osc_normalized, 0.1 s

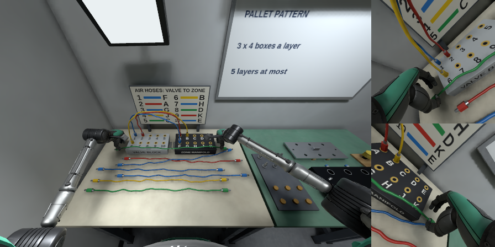R 546 -197 67, 2 -11 -99, 100 0 2, 31, tips 15 24 124, 23 70 126, 6 69 125, -10 40 66, -21 40 59. L 540 365 68, 2 12 -99, -100 0 -2, 31, tips 15 -24 125, 23 -69 126, 6 -70 125, -10 -40 66, -21 -39 60. Base. Head 0 40. Camera 90 0 616, 76 0 -65, 0 -100 0

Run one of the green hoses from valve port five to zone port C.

[0.003, -0.015, -0.007, -0.093, -0.001, 0.004, 0.36, 0.000, 0.000, 0.000, 0.000, 0.000, 0.000, 0.000, 0.000, 0.000, 0.000, 0.000, 0.000, 0.000, 0.000, 0.000, 0.003, 0.012, -0.008, 0.094, 0.000, -0.013, 0.36, 0.000, 0.000, 0.000, 0.000, 0.000, 0.000, 0.000, 0.000, 0.000, 0.000, 0.000, 0.000, 0.000, 0.000, 0.000, 0.000, 0.000, 0.000, 0.000, 0.000]
